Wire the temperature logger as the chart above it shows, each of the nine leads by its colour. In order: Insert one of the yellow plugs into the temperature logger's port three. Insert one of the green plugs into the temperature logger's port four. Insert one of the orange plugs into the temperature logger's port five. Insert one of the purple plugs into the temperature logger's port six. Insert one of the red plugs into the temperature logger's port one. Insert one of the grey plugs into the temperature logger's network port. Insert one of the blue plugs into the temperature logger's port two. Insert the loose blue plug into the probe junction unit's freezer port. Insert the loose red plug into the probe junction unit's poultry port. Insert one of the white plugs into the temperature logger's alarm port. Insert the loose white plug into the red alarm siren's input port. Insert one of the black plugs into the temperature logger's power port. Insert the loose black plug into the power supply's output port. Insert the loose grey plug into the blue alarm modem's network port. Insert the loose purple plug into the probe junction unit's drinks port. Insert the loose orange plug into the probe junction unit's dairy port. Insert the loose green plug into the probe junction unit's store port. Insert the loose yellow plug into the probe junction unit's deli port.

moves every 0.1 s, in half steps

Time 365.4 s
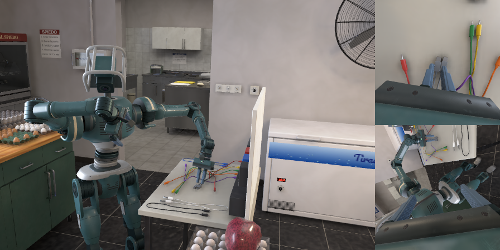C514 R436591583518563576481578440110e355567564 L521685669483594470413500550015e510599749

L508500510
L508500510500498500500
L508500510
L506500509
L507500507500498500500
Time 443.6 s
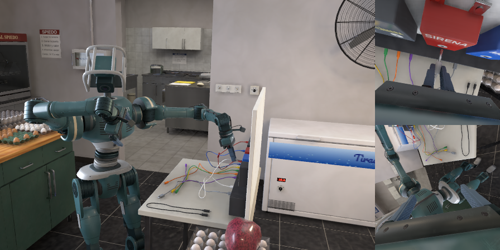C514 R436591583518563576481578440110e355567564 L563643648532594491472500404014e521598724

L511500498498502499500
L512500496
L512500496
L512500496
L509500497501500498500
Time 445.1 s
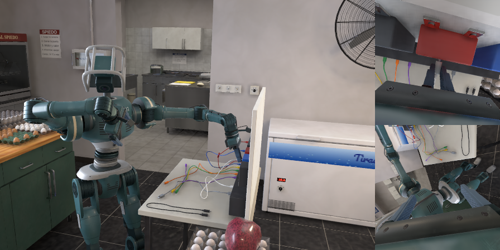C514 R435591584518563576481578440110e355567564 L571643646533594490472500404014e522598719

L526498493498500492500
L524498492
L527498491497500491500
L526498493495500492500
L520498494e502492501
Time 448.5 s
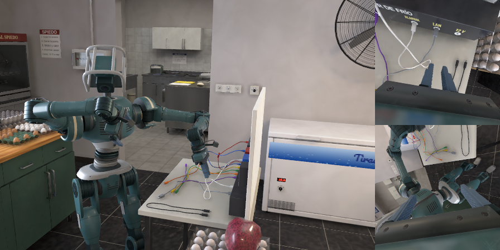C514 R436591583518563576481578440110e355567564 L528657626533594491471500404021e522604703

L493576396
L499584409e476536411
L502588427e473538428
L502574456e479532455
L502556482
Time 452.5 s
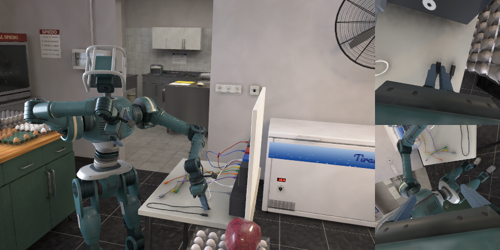C514 R436591583518563576481578440110e355567564 L526685602533594490472500404010e515617681

L532424539502500501500
L567454533
L592498516e506488516
L584520502
L559518493
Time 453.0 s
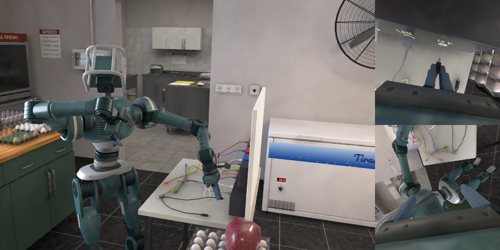C514 R436591583518563576481578440110e355567564 L543677608532594491472500404010e518612687

L529508492
L509502497
L501502498
hold
hold
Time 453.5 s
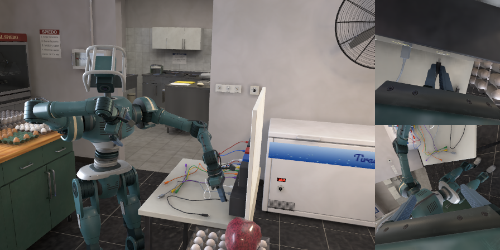C514 R436591583518563576481578440110e355567564 L547679607533594491472500404010e518613686

hold
L503500499
L507500497
L509500494498502499500
L512500493
L512500496
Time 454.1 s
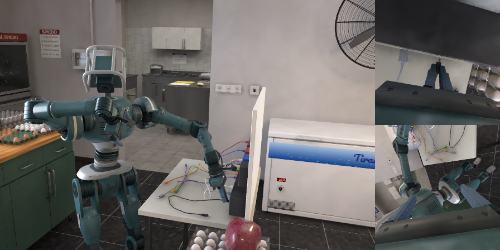C514 R436591583518563576481578440110e355567564 L549679606533594490471500404010e518613685

L511500498
L511500498499500497500
L514500497
L519498496499500494500
L523498494
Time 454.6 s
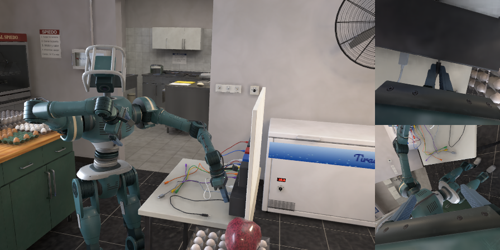C514 R435591584518563576481578440110e355567564 L550679606534594490471500404010e517613684

L524500492497500493500
L527500491
L530500491495500492500
L527498491
L522500492496500495500
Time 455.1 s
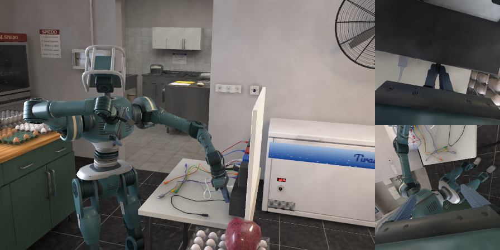C514 R435591584518563576481578440110e355567564 L551679605535593490472501404010e517613683

L516500494498500496500
L509500497498500499500
L504500498
L501500498497500501500
hold
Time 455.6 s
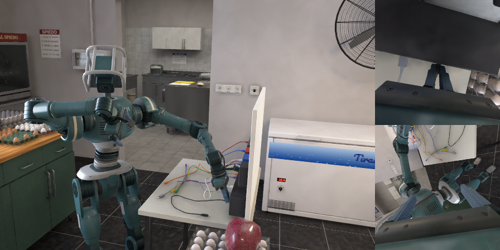C514 R436591583518563576481578440110e355567564 L551679605534594490472500404010e517613683

L501500498500502500500
hold
hold
L501500498500500500512
hold
hold
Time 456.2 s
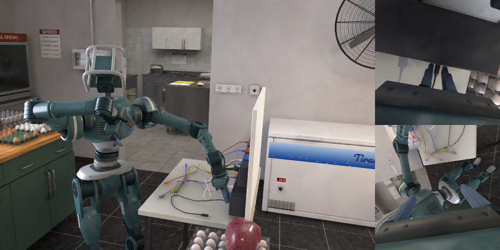C514 R436591583518563576481578440110e355567564 L552679605534594490472500404021e517613683

hold
hold
hold
L492484502
L477468499
L448458493e507478504
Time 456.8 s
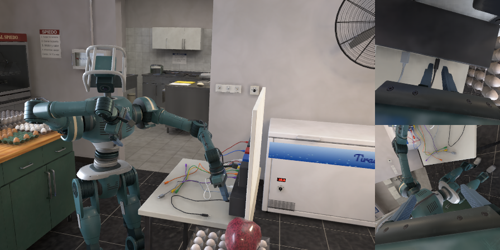C514 R436591583518563576481578440110e355567564 L549675605534594490472500404022e518612684

L421462482
L405480467
L401502451
L422536447
L449562453e470526447
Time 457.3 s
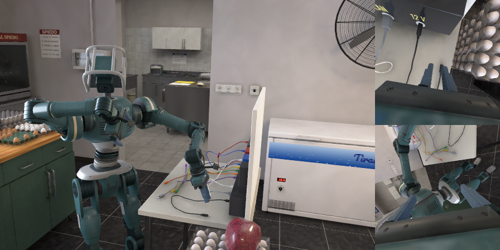C514 R436591583518563576481578440110e355567564 L527673596534594490472500404022e514613676

L475564472
L490546489499500502500
L498526499
L500512500
hold
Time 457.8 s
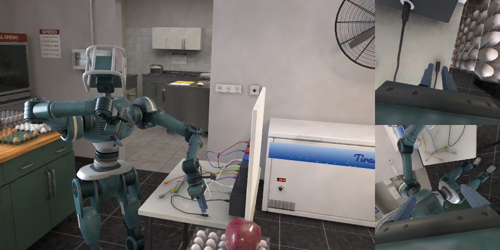C514 R436591583518563576481578440110e355567564 L523684592533594490472500404022e511617671

hold
hold
L500500500500498500500
L498504499500494500500
L497508498500490500500
L497510498501488498500
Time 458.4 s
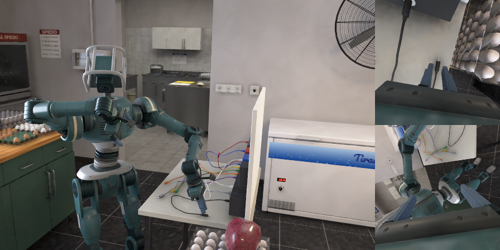C514 R436591583518563576481578440110e355567564 L523685592533594492477500403022e510618670

L499510497
L498512499500496500500
L498512499
L500510500
L500510500
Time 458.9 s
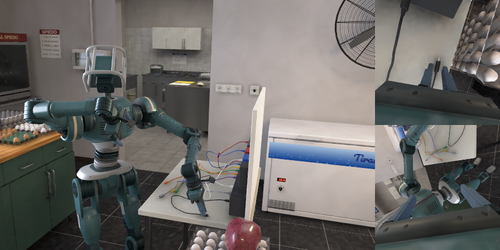C514 R436591583518563576481578440110e355567564 L523688592534594493480500402022e509619669

L500512500
L500512500
L500512500
L500512500
L500500500
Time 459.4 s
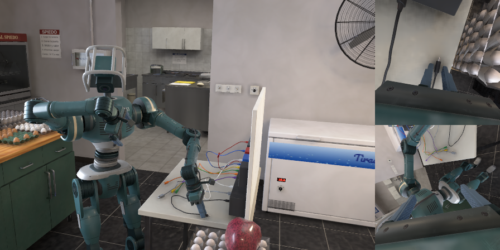C514 R435591584518563576481578440110e355567564 L522690592534594493480500402022e508620669

hold
hold
hold
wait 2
L502500501500500500478
hold
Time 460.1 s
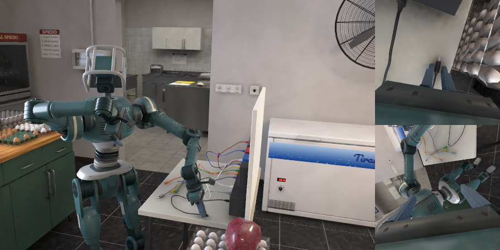C514 R436591583518563576481578440110e355567564 L523690592534594493480500402014e508620669

hold
hold
hold
hold
L500480500
L499456502
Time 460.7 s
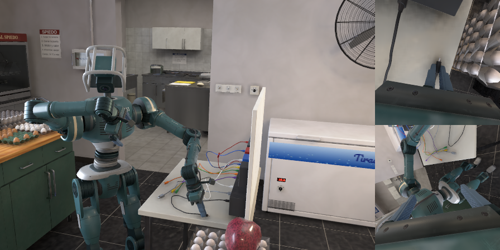C514 R436591583518563576481578440110e355567564 L523689592534594493480500402010e508620669

L497426505
L495406508500502500500
L494392517502504501500e525450521
L491388525502504501500e526444526
L488388530500504500500e524446530
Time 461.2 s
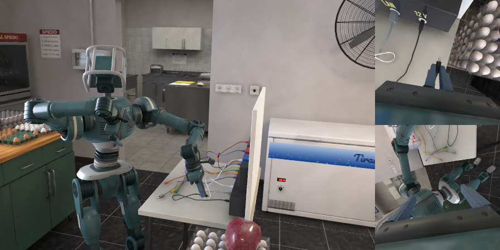C514 R436591583518563576481578440110e355567564 L521664595533594492477500403010e514609674

L489390531500504500500
L507394526502504501500
L531410518502504501500
L568450498502504501500
L597490479500504500500
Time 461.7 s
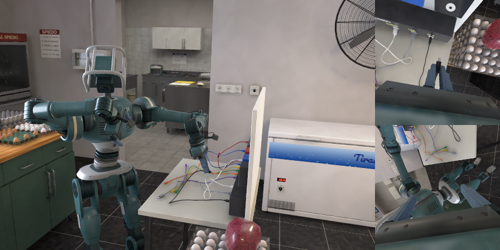C514 R436591583518563576481578440110e355567564 L527640601533594491473500404010e518598680

L607512471
L602514471
L579512477
L553506484
L530504491e494490484
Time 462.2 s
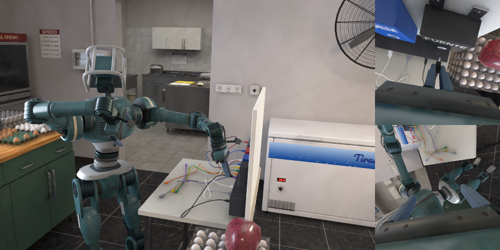C514 R436591583518563576481578440110e355567564 L550642594533594491473500404011e515599673

Le498490492
L503500499
L500500500500502500500
hold
hold
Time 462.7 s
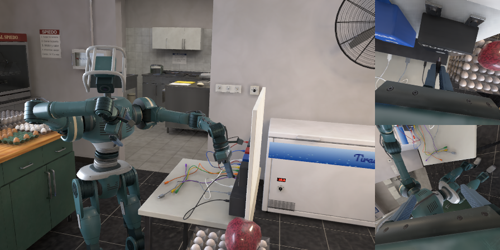C514 R436591583518563576481578440110e355567564 L551642594533594490472500404011e514597672

hold
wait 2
L501500498
L506500499
L510500499
L513500499499498497500
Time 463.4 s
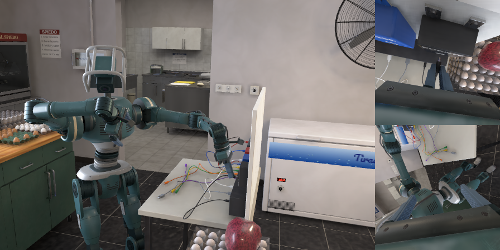C514 R436591583518563576481578440110e355567564 L552643594533594490472500404011e514597671

L511500498
L511500498
L512498496
L512498496498500499500
L514498497498500496500
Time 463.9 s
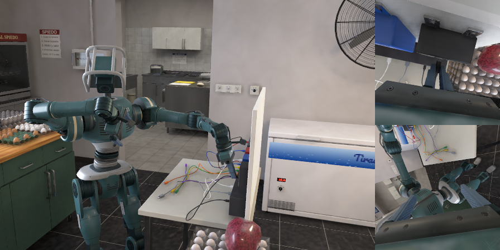C514 R435591583518563576481578440110e355567564 L555643593534594491473500404011e513597670

L517500496
L520500494499500494500
L523500494497500493500
L529500492495500492500
L529498492495500492500
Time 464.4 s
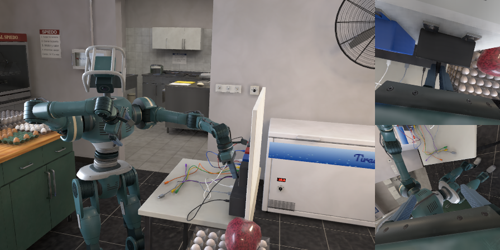C514 R435591584518563576481578440110e355567564 L556643593535593490472500404011e512597668

hold
L522498495497500493500
L517498496498500496500
L511498498
L506500499498500499500
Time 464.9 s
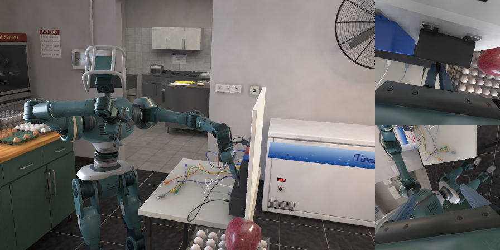C514 R435591583518563576481578440110e355567564 L556643593534593491472501404011e513597668

L503500499
hold
hold
L503500499500500500512
hold
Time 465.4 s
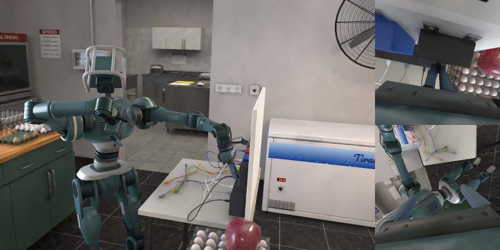C514 R436591583518563576481578440110e355567564 L556643593534594491472500404013e513597669

hold
hold
hold
hold
L484486506
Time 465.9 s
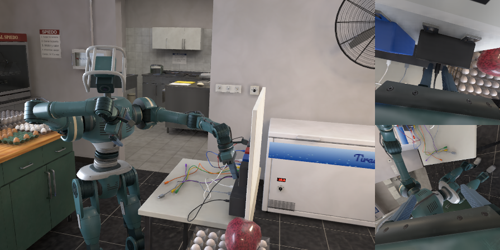C514 R436591583518563576481578440110e355567564 L557643592534593490472500404023e513597669

L462472511500504500500
L428468520500520500500
L401476529500538500503
L385494538500552500500
L381510545501562503500e525510580
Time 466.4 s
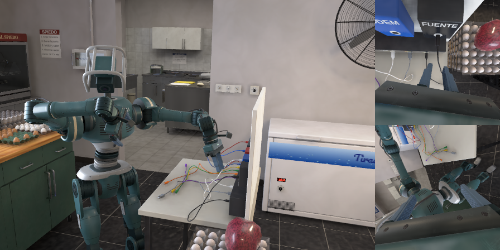C514 R436591583518563576481578440110e355567564 L537637599532593482450500413026e519597683

L385526550502570504500e520510577
L395538552503574502500
L405550555502574501500
L412554555501574503500
L417558556502574504500
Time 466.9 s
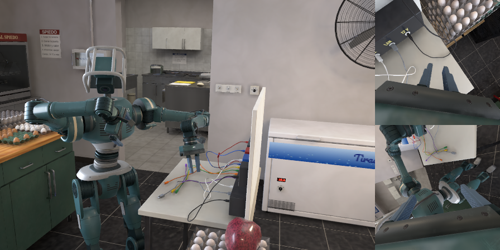C514 R436591583518563576481578440110e355568564 L509647613514593467407501462026e523602703

L419558555502576504500
L418560557502574501500e495516552
L413562561502574501500e496510547
L407564564501572503500
L406570565501568503500
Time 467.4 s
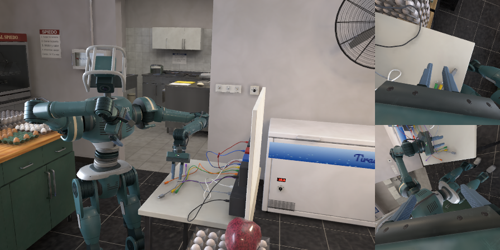C514 R436591583518563576481578440110e355567564 L487663629490594467404501529026e522607716

L418578557500558500500
L430590550502546501500
L452580534502526501500
L479560515500510500500
L493536503
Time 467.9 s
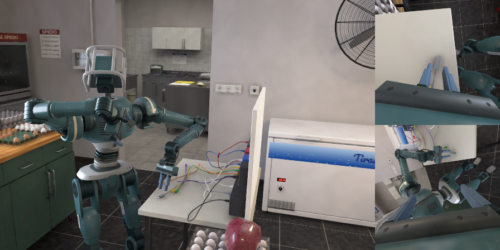C514 R436591583518563576481578440110e355567564 L471683639480594472420501560026e520615718

L499516502
hold
hold
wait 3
L501498498
hold
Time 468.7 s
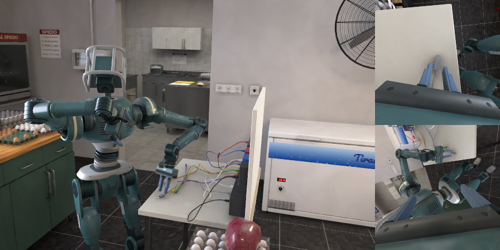C514 R436591583518563576481578440110e355567564 L471685639480594472420501560026e519616718

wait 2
L498502499
L499506497500498500500
L499510494502496501500
L499512494
L499512497
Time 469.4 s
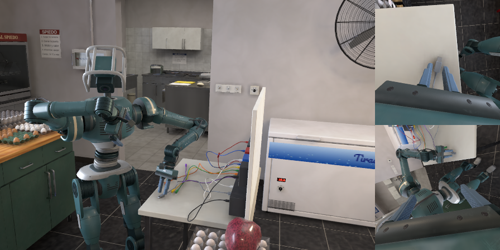C514 R436591583518563576481578440110e355567564 L471687638480594472419500558026e519617717

L500512500499500502500
L500512500
L500512500
L500510500
L500510500
